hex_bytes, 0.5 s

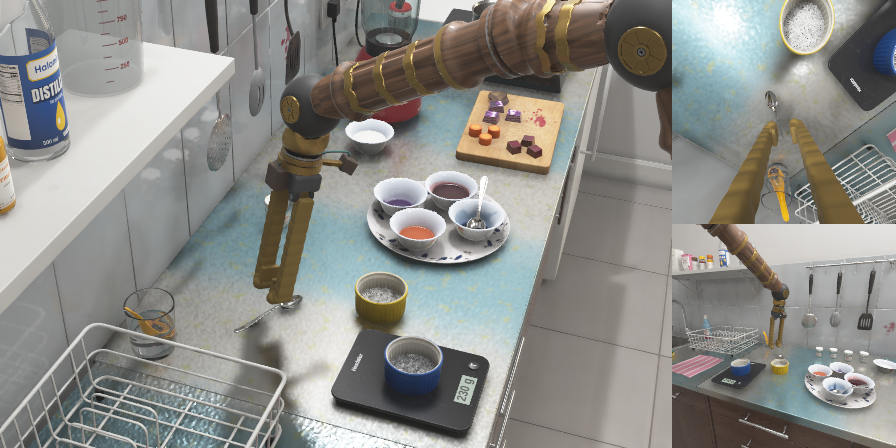R -82 1009 1254, -19 97 -12, 53 0 -85, 24. Camera 1951, 1 58 82, 100 -2 0

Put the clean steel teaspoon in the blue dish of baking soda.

7BC7508467AC80B6F0D39
